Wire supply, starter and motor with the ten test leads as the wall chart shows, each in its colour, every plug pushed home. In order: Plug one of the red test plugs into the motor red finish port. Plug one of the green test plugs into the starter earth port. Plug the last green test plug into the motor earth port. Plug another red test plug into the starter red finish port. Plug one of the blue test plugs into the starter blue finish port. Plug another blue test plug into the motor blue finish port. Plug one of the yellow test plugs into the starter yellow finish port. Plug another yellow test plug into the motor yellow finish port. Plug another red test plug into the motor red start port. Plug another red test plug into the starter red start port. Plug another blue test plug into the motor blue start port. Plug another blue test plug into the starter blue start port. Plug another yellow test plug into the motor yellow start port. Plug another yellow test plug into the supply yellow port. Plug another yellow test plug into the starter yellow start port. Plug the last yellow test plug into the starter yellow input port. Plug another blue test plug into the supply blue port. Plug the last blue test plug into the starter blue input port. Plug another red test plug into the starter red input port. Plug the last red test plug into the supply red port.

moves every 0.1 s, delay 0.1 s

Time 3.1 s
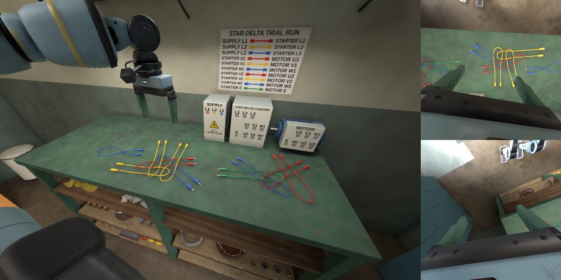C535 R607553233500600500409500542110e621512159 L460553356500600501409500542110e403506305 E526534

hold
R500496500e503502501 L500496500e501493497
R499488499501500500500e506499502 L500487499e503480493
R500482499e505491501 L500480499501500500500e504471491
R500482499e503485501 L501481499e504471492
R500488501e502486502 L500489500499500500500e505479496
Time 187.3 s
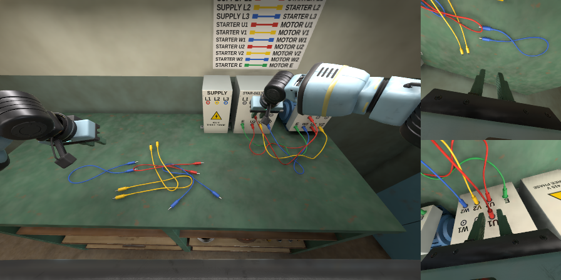C546 R553598381500587550400500500026e601534293 L406590332490587549402500479025e361553248 E500546

R485481460500488500500e522483483
R476493463499481500500
R468505467499475500500
R465511471500472500500
R465512472500471500500e502505500
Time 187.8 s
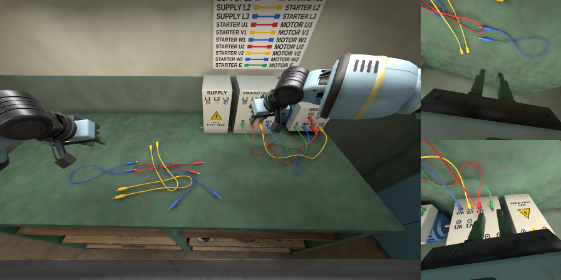C546 R543591361487586548404500473026e611529287 L406590332490587549402500479025e361553248 E500546

R465512472500471501500
R464512471500471501500
R464513471500471500500
R464512471500471500500
R464512471500471501500e488508509
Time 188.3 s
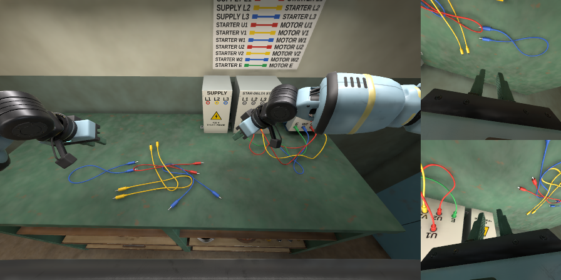C546 R524598346464587535432501427026e610533288 L406590332490587549402500479025e361553248 E500546

R464513470500470501500
R465513471500470500500
R465513471500470500500
R465512470500471500500
R466512470500471501500e475515512
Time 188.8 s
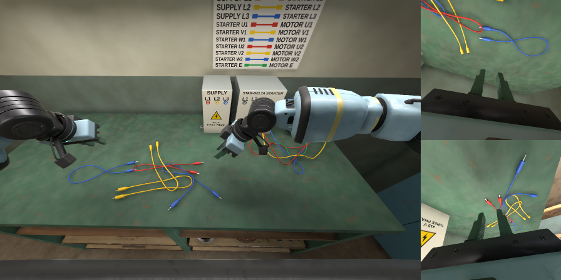C546 R505605329451587510481500402026e602540294 L406590332490587549402500479025e361553248 E500546

R466512471500471501500e472515512
R466512472500471501500e467516512
R467513471500471500500
R467512471500472500500
R468513472500473500500
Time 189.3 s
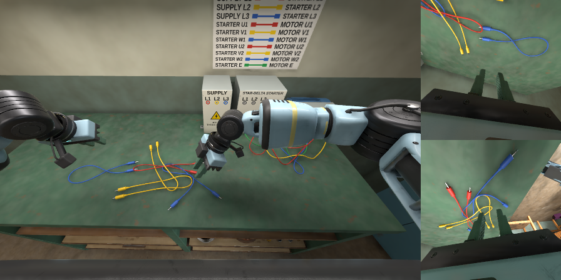C546 R485612312454587480539500408026e581551301 L406590332490587549402500479025e361553248 E500546

R469514473500473501500
R473517477500476501500e462515502
R479521481500482500500
R488519489501490500500
R496514496501496500500
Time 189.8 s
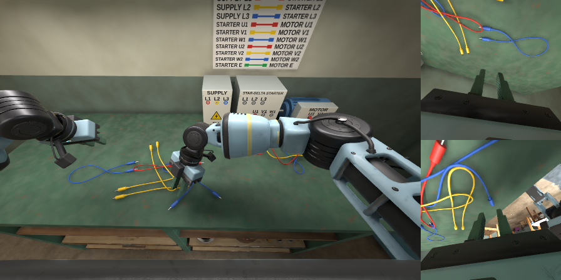C546 R471621299466586463574499432026e564559302 L406590332490587549402500479025e361553248 E500546

R500507500
hold
hold
hold
hold
R499506498
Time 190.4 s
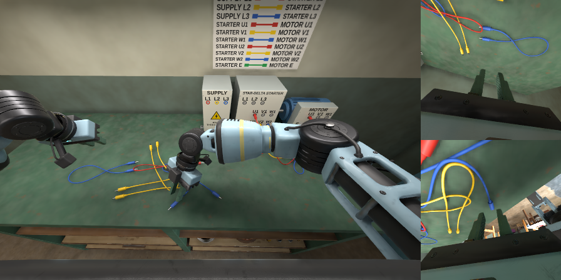C546 R470624299467587463575500434026e563560302 L406590332490587549402500479025e361553248 E500546

R497512496
R496517495
R496518495
R497515495
R498510497500500500493e497503499
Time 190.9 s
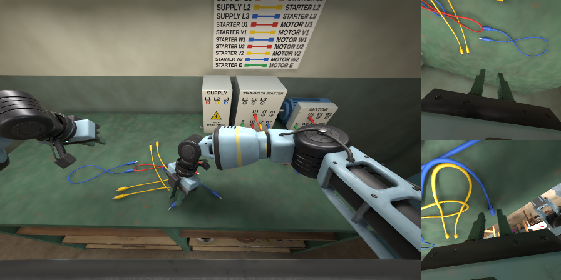C546 R468631296467587462575500434026e561565300 L406590332490587549402500479025e361553248 E500546

R499505499e498499500
hold
R500500500
R500500500500500500481
hold
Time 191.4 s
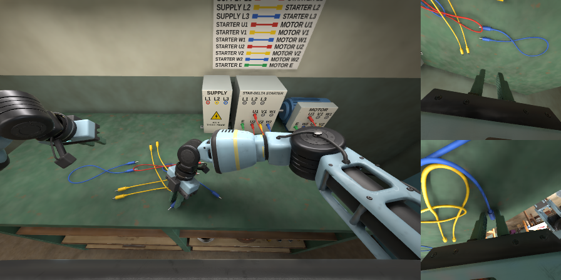C546 R468633296467587463575500434019e560565301 L406590332490587549402500479025e361553248 E500546

hold
hold
R500499500
R500492500
R500483501500501500500
R499471502499502500500
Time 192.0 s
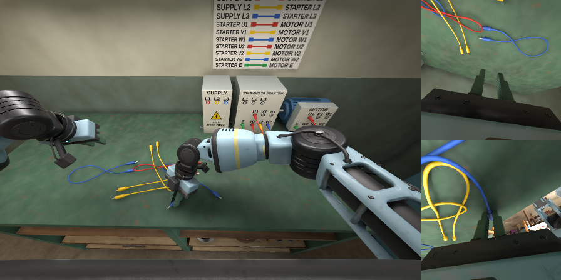C546 R468631296467587463575500434011e560564301 L406590332490587549402500479025e361553248 E500546

R497460503499503501500e507479503
R496453506498506502500e507474504
R494450508497509503500
R492449512496513504500
R490447515496517505500e509476501
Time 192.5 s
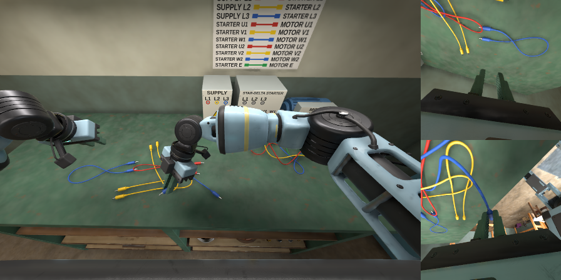C546 R466607299460584464566500425011e564553302 L406590331490587549402500479025e361553248 E500546

R489448517496519506500
R487447519496521506500
R487448520496522507500e507476499
R487447521497523508500e509471497
R487447520498522508500e507471496
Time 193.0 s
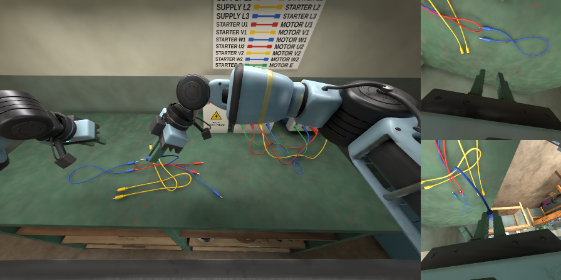C546 R459579309439576478533500406011e569540302 L406590331490587549402500479025e361553248 E500546

R487446520499522509500e504470495
R488447519499520509500e503471494
R490444517499518509500e502467492
R492445515500516510500
R493443513501514511500
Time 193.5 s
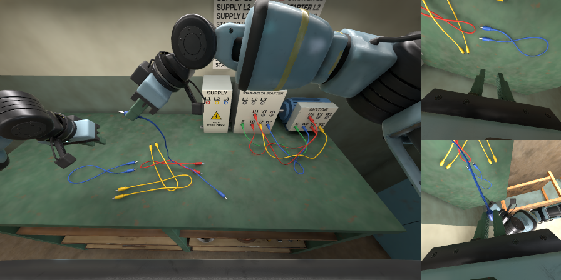C546 R452546320422562505493500400011e571521298 L406590331490587549402500479025e361553248 E500546

R494443510501511511500e500475491
R495442509502508511500e501478491
R496443507503506511500e501480491
R496444507502506511500e499481491
R497445507502506511500
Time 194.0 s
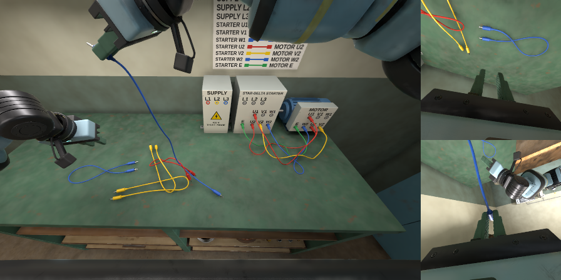C546 R450519324414547518479500402011e571511294 L406590332490587549402500479025e361553248 E500546

R497446506503506510500
R497447506503506510500
R496446506503505511500e493482489
R496447506504505511500
R497447506504506510500
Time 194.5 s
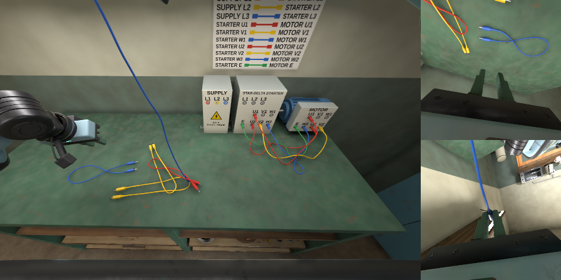C546 R448486328408526530468500405011e568500288 L406590331490587549402500479025e361553248 E500546

R497450505504506509500
R497455505503505509500
R498463504503504507500
R499471504502503506500e492490492
R499480502502502504500
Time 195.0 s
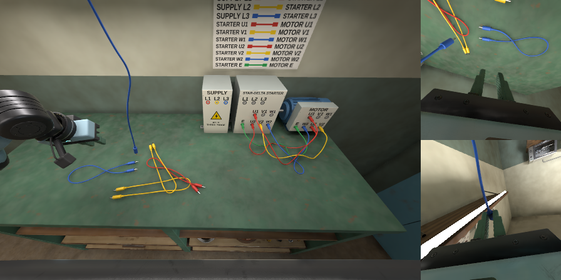C546 R446464330409511539461500408011e561494284 L406590331490587549402500479025e361553248 E500546

R500489502501501502500
R500495502
hold
hold
hold
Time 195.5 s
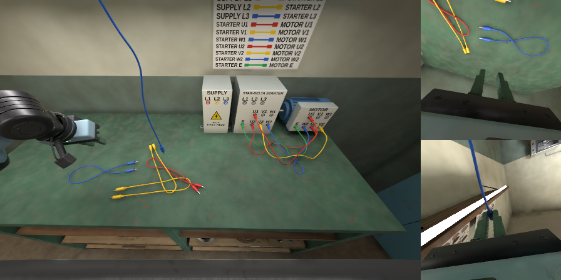C546 R446461331409509540460500408011e560493283 L406590332490587549402500479025e361553248 E500546

hold
hold
hold
hold
hold
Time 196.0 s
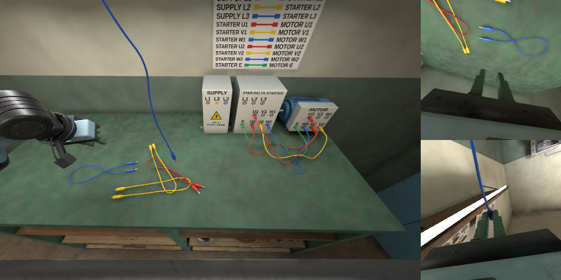C546 R446461331409509540460500408011e560493283 L406590332490587549402500479025e361553248 E500546

hold
hold
hold
hold
hold
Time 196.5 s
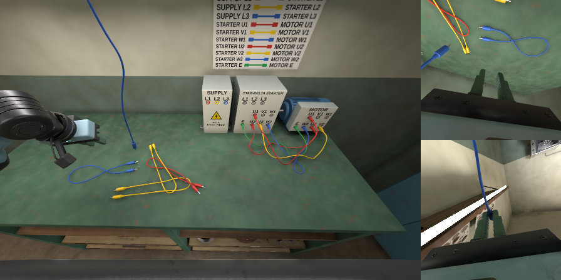C546 R446461331409509540460500408011e560493283 L406590332490587549402500479025e361553248 E500546

hold
hold
hold
hold
hold
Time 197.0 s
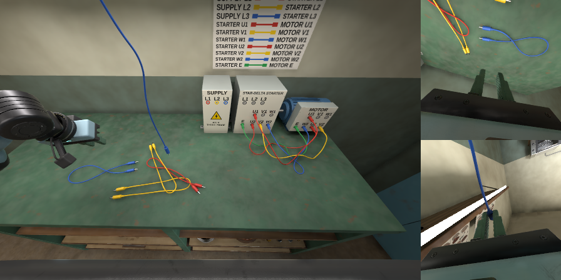C546 R446461331409509540460500408011e560493283 L406590332490587549402500479025e361553248 E500546

hold
hold
hold
hold
hold
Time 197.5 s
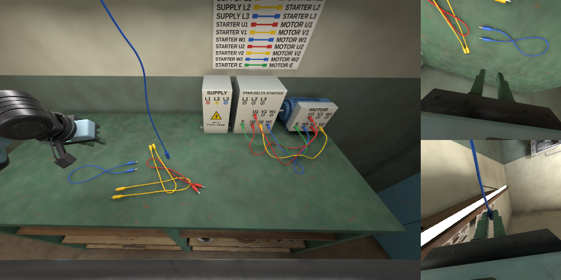C546 R446461331409509540460500408011e560493283 L406590332490587549402500479025e361553248 E500546

hold
hold
hold
hold
hold
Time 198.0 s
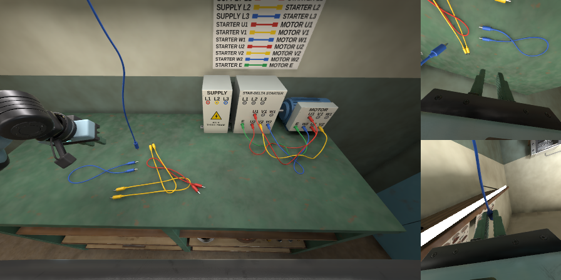C546 R446461331409509540460500408011e560493283 L406590332490587549402500479025e361553248 E500546

hold
hold
hold
hold
hold
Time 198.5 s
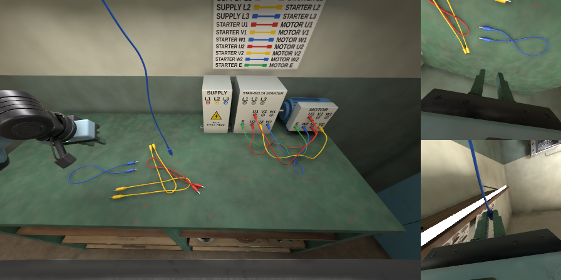C546 R446461331409509540460500408011e560493283 L406590332490587549402500479025e361553248 E500546

hold
hold
hold
hold
hold
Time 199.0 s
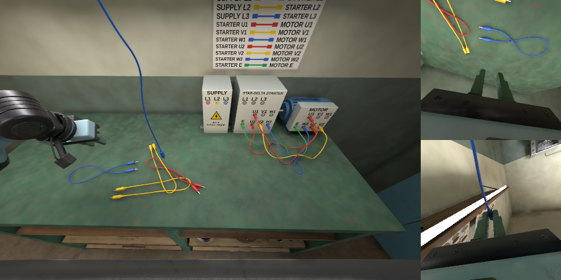C546 R446461331409509540460500408011e560493283 L406590332490587549402500479025e361553248 E500546

hold
hold
hold
hold
hold
